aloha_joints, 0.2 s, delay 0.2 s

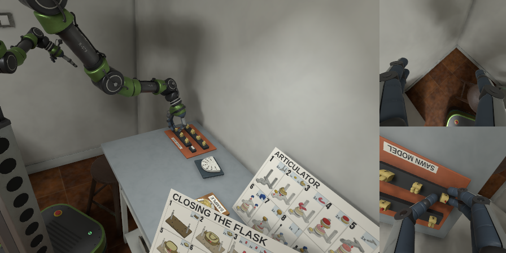R joints 17 24 51 -42 -69 -92, 571 -439 39, 0 0 -100, 3 100 0, 19, tips 0 -19 145, 12 18 147, -12 18 147. L joints 30 10 90 45 -82 58, 610 416 183, 57 20 -80, 21 -97 -9, 126, tips 0 75 145, 12 -74 147, -12 -74 147. Torso joints 829. Base. Camera -471 -998 849, 75 35 -56, 47 -88 9
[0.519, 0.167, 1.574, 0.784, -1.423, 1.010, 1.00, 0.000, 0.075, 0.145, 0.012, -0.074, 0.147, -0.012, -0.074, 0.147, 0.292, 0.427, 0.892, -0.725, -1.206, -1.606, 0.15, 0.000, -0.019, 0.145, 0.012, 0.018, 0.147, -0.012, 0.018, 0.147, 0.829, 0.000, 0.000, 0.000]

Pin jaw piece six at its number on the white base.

[0.519, 0.167, 1.574, 0.784, -1.423, 1.010, 1.00, 0.000, 0.075, 0.145, 0.012, -0.074, 0.147, -0.012, -0.074, 0.147, 0.292, 0.427, 0.892, -0.725, -1.206, -1.607, 0.07, 0.000, -0.014, 0.146, 0.012, 0.011, 0.147, -0.012, 0.013, 0.146, 0.829, 0.000, 0.000, 0.000]
